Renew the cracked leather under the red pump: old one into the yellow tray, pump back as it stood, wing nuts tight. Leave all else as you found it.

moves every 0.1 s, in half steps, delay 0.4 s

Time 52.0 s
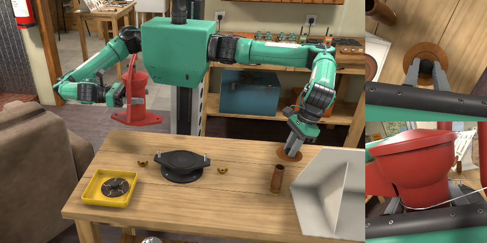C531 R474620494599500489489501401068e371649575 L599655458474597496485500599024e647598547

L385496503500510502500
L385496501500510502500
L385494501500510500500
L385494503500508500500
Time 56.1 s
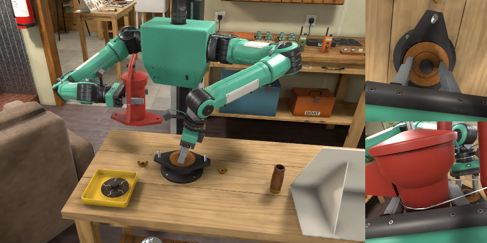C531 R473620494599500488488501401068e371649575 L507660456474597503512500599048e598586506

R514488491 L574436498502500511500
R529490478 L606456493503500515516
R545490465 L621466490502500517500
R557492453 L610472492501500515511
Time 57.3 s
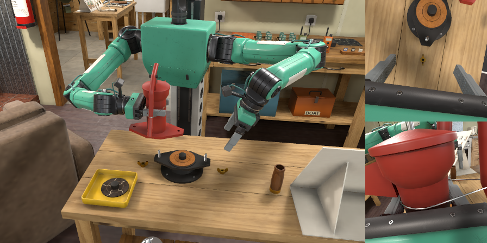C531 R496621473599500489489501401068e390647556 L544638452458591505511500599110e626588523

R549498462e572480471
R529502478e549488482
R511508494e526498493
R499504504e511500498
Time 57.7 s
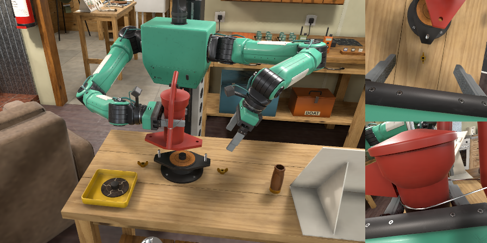C531 R511622458599500489489501401068e409643545 L545638452458590505511500599110e626588523

Re507498497
hold
hold
hold
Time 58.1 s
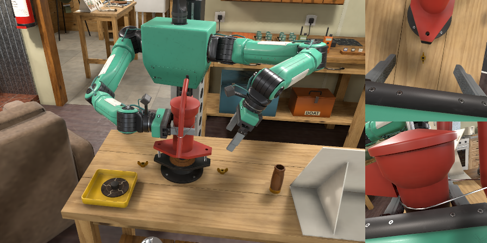C531 R517626453599500488488501401068e419642541 L545638452458590505511500599110e626588523

R499488506
hold
R498486508 L496494507
hold
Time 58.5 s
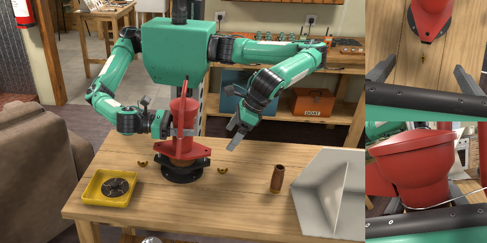C531 R517626453599500488488501401068e419642542 L545638452458590505511500599110e626588523

L497494505
hold
hold
R497490505498498502500
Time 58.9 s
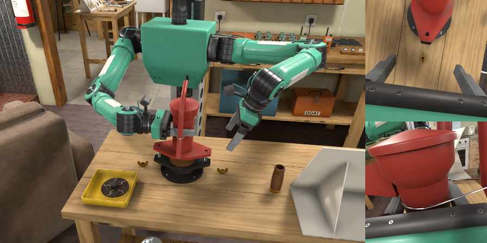C531 R517627453599500488488501401068e419643542 L545638452458590505511500599110e626588523

R496492507
R498492508500498502500
R499492506
R499494506
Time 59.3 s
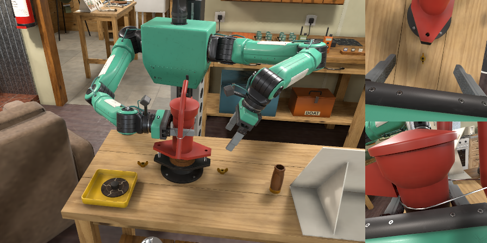C531 R517627454599500488488501401068e419643542 L545638452458590505511500599110e626588523

R499498506
R499502506
R499502506
R499496506
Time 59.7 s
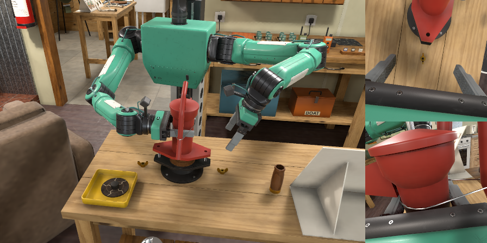C531 R517628454599500490490501401068e419643542 L545638452458590505511500599110e626588523

R499490506
hold
hold
hold
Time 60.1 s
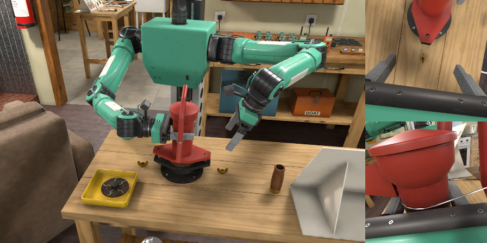C531 R517630454599500490490501401068e420644542 L545638452458590505511500599110e626588523

R499494506
R499504506
R499510506
R499506506
R499502506
R499500506
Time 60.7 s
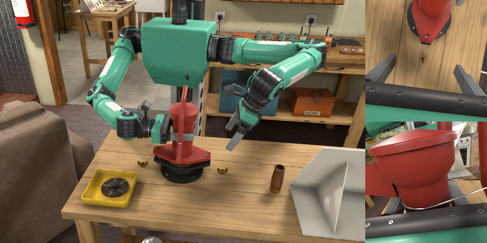C531 R517631454599501490490501401068e420644542 L545638452458590505511500599110e626588523

R499504506
R499514504502500502518
R501514504
hold
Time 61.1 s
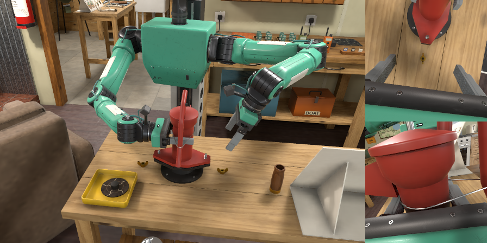C531 R516635454599500489489500401068e420647543 L545637452458591505511500599110e626588523

hold
hold
R498502502500500500500
hold
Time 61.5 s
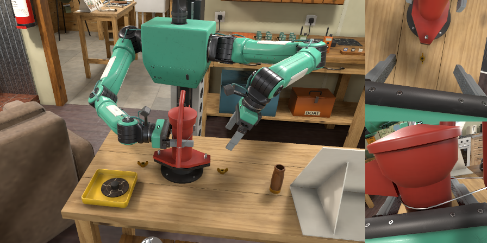C531 R517636454599499490490500401086e421647543 L545637452458590505511500599110e626588523

hold
hold
hold
hold
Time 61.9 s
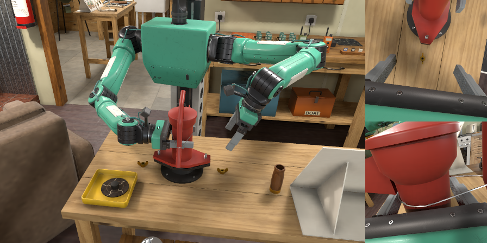C531 R517637454599500490490501401086e421647543 L545637452458591505511500599110e626588523

R500498502
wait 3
R483496504500500500504
R464496506500500500513
R439496509e459498511
R422494511502502500506
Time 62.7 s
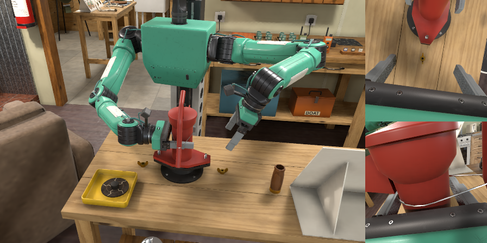C531 R517637454599500490490501401086e422647543 L545637452458591505511500599110e626588523

R405486512517504508500
R401480513538504514496
R415474512563512522500
R435476508582522526493
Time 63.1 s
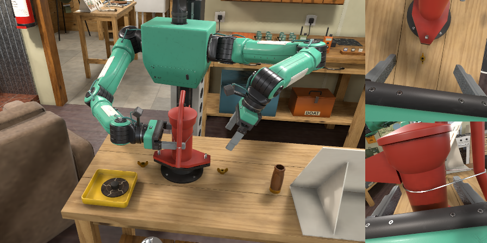C531 R508637455599500489489501401105e417648545 L545637452458590505511500599110e626588523

R454480506588528530500
R464488504584530527494
R472494504582532526500
R474498505581536524491
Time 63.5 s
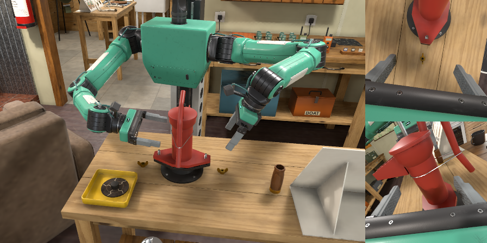C531 R490633457598516485481531407095e399640548 L545637452458591505511500599110e626588523

R474502505581544524500
R474510507583552524491e510406492
R478518505581558524500e520408492
R481524504575562521492 L499500504500500500489e495496497
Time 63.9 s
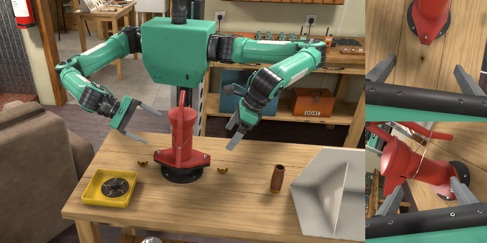C531 R483631457589543483455572447080e389619548 L545637452458590505511500599110e626588523

R483528504567562521500 L497510503500498500500
R485530505561562520489 L493520503498496500478
R487538505561566522500 L491538502500492500500
R489544506563570520488 L490548500500490500478
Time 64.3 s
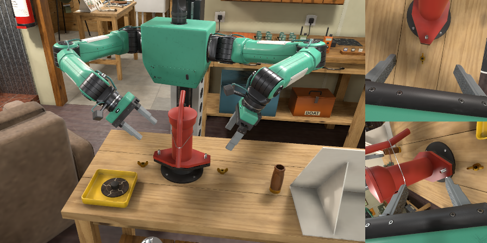C531 R479634458574566485436575513063e390599547 L545637452458591505511500599109e626588523

R490550506561570520500 L490554500500490500500
R492556507555568518490 L487552501498490500479
R497556505546560514500 L487552503500490500500
R499552504535548510496 L489550502500492500490
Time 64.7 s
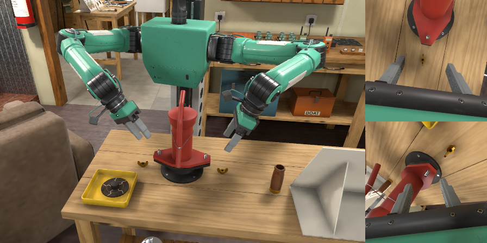C531 R476642458557581489447547571042e396587545 L544643452458591503507500600067e626589523

R499542504525534508500 L491540502500494500500
R501528504515522505500 L491528502498494500500
R499512504508512502500 L495512503
hold
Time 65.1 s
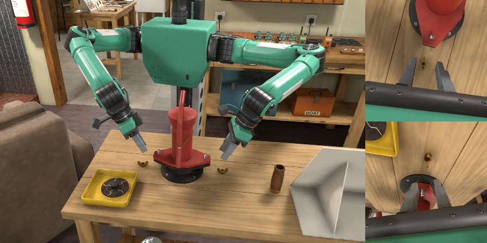C531 R476652459546589497480513597030e407584541 L542654452457591500501500600036e626592522

L500496502500500500500
hold
L498500502
R503508503 L496508501
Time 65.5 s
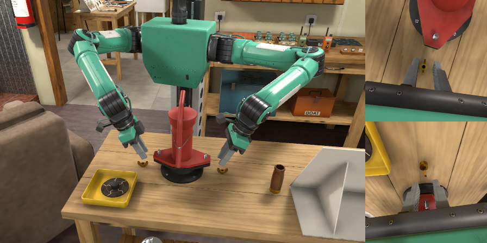C531 R476659459542591501498499600026e411586539 L540661452458591498497501600026e626594521

R507518504 L492518500500500500497e486498489
R510532502 L487530501500500500497e485504486
R510538502498500502500 L487536501
R510534502 L489534502
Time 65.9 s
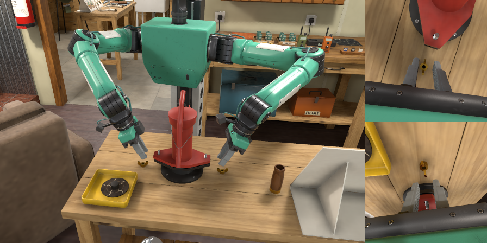C531 R476659459542591501498500600026e411586539 L540661452458591498497500600026e626594521

R507522504 L492524500
R503510503 L494510501500500500500
hold
hold
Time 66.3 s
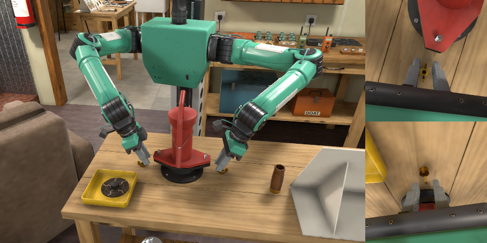C531 R478666459542591501498500600026e413590538 L538668452458591499497500600023e624595519

R500498502500500500474 L499496504500500500477
hold
hold
hold
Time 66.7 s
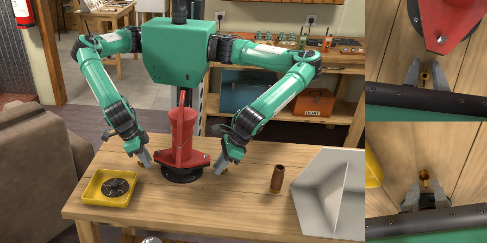C531 R479669459542591501498500600026e413591538 L537670451458591499497500600023e622596518

R499494504 L500496502
R499482504 L500486502
R498464502 L500474502
R497440503 L499458504
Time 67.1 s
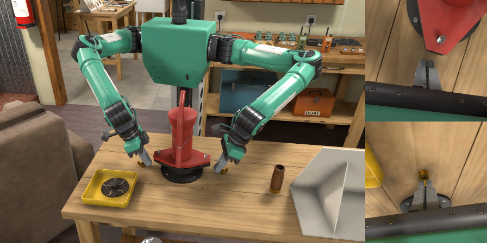C531 R479669459542591501498500600003e414591538 L537670452458591499497500600003e622596518

R499424504500498500500 L499444504
R507414504500494500500 L497426503
R516420503500488500500 L493418503
R528444504500478498500 L472428504500492498500
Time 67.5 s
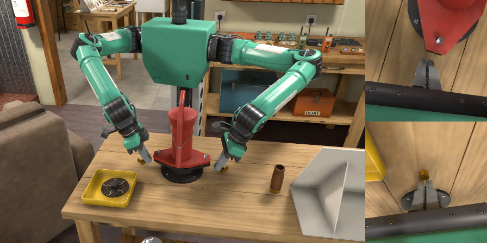C531 R479664459542591501498500600003e413590538 L537667451457591499497500600003e623596519

R538472504500470498500 L450448505500484498500
R544494504500466500500 L437476507500480500500e467476481
R545500502500466500500 L444494504500482500500e467480481
R540502503500470500500 L458502505500486500500
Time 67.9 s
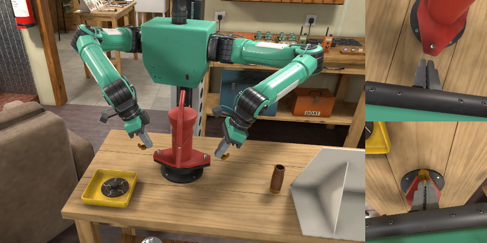C531 R481648459541591503492500600003e415582539 L537652451457591499496500600003e624591520

R530500505500476500500 L472500504500490500500
R515500505 L487498505
L493498503
hold
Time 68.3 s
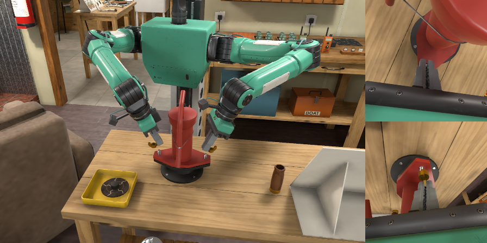C531 R489646459540591512471500596003e426586536 L526648452459591494485499599003e618586517

hold
hold
hold
L500498502
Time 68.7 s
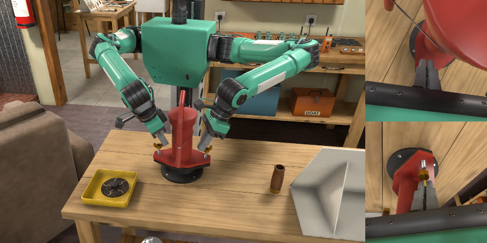C531 R493647459539591517461500592003e432588535 L522649452459591492480499598003e616585516

L500498500
hold
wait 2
R499504504 L499500506
R499510506 L496502507
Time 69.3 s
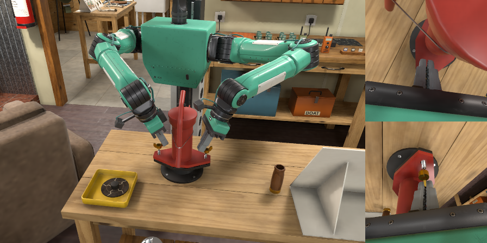C531 R493647459539591517461500592003e432588535 L523649452459591492480499598003e616585516

R499512506 L497506505
R499508504 L497506503
R499508504 L500508502
R499510504 L500510502
R497510503 L500512502
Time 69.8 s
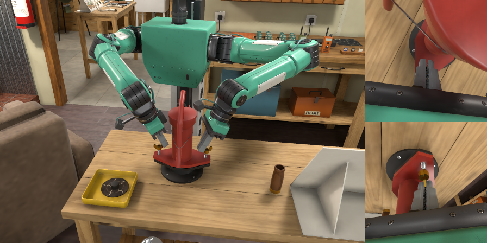C531 R493648459539591517461500592003e432589535 L522650452459591492480499598003e616585516

R497512503 L499512504
R499512504 L500510502
R499508504 L500506502498502500500
R500502500498514500500 L499502506498514500500
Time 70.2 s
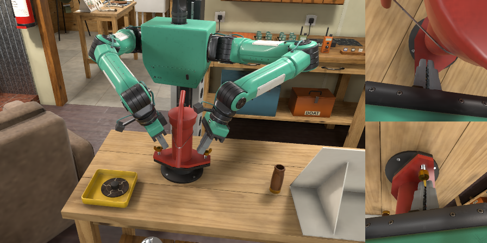C531 R493650460539591517461500592003e432590534 L522651452459591492481499598003e616586516

R500500498500530500500 L498498508500530500500
R501500496500538500500 L498498510500538500500
R501500496500536500500 L498498510500536500500
R500500498500524500500 L499498506500522500500
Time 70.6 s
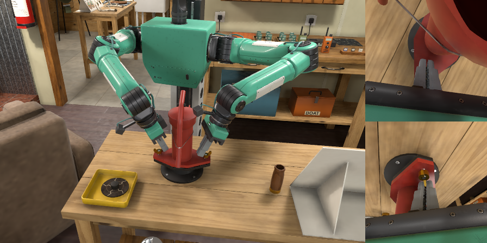C531 R493653460539591516462500592003e431591534 L522654453459591492482500598003e616587515

R500500502 L499498504500510500500
hold
hold
R499500504500500500519 L500498502500500500519
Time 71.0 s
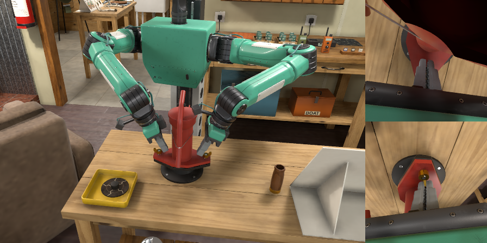C531 R494653458542591506485500599003e426587536 L522654454458591503506500600003e615590514

hold
hold
hold
R500498498500500500518 L498498508498500500518
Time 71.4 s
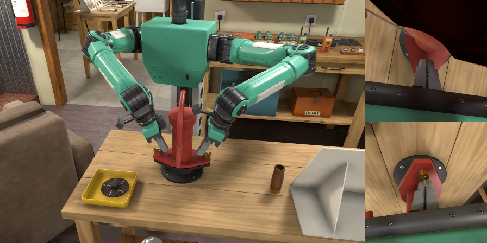C531 R494653458542591505487500599007e425587536 L522654454458591504508500600003e614590513

R506498473 L497500532
R512500447 L500502555498498502500
R498500446 L516504557
R477500458 L536504541
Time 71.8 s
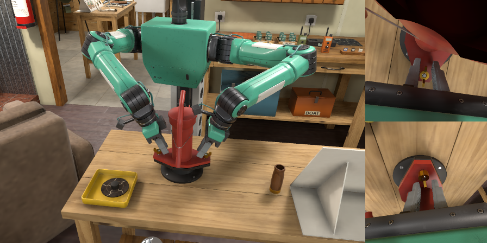C531 R494653458542591505487500599022e425587536 L522654454458591504508499600022e614590513

R449500479 L549502519e533504526
R441500499 L556500496e524504520
R444500520 L542500475
R471500541e428462513 L515498460
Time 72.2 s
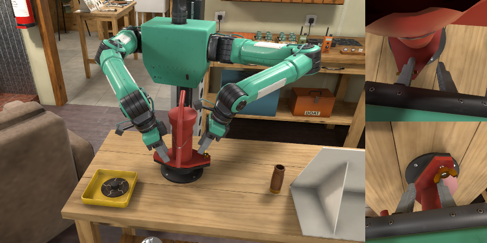C531 R495653450542591506487499599040e437594533 L523655462457590502507501600040e620590517

R499498549 L484498460
R525498546 L464498468
R550498532 L445498488
R563500512 L441496509
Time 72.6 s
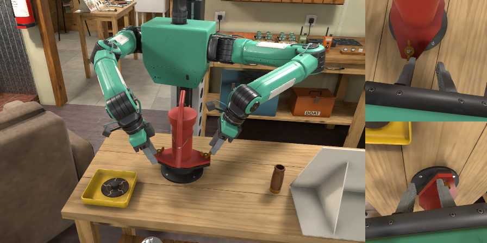C531 R485654448542591505488500599040e432595534 L533655462457590502507501600039e626591522

R552498485 L456498531
R528496467 L482498545
R496496460 L510498547
R473498463498500500500 L535498538
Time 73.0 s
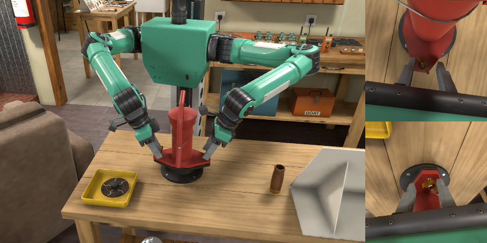C531 R488654455542591505488500599040e425588536 L527656455458591503507500600039e619591516

R449500479 L553500518
R439500499 L558500496
R444500520 L541500474
R468500542 L515498460
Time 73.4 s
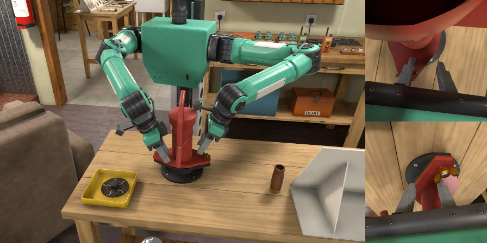C531 R494654449542591506487499599040e438594533 L524655463457590502507501600040e619590517

R499498549 L484498460e463494471
R525500546 L464496468
R550498532 L445496488
R563500512 L439498509
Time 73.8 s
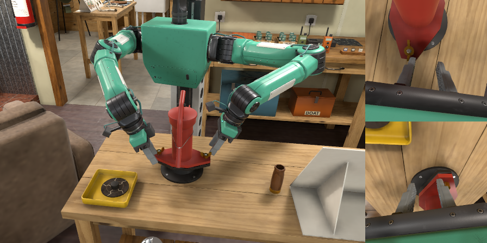C531 R485654448542591505487500599040e432594534 L533656462457590502507501600039e626592522

R552498485 L456498531
R526498465 L482498543
R496498460 L510498545
R471496463 L535500538
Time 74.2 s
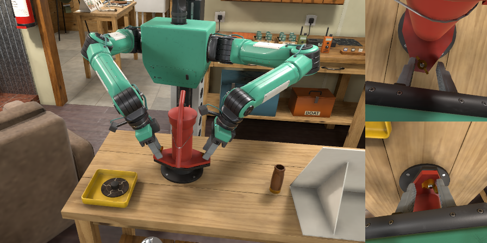C531 R489654455542591505487500599040e425589536 L527656455458591503507500600040e619590516

R447498480 L553500520
R437500498 L558500496
R444500520 L542500475
R471500541 L515498460
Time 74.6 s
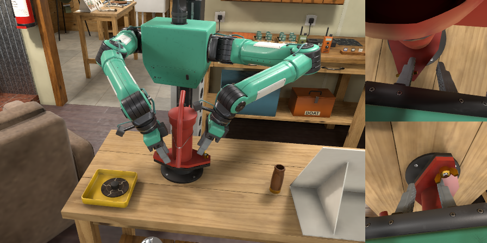C531 R495654450542591506487500599040e438595533 L523656462457590502507501600040e619590517

R501498549 L484498460e463494471
R527498547e478472507 L464498468
R550498532 L446496486
R563500512 L441498509
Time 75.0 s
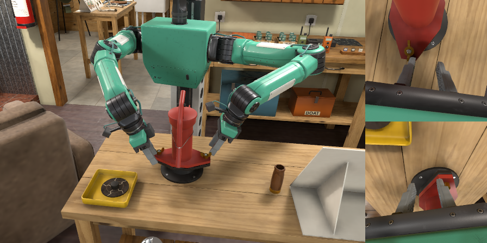C531 R485655448542591505487500599040e432595534 L533656462457590502507501600039e625592522

R552498485 L456498531
R528498467 L482498545
R496498460 L510498545
R471496463 L535498538
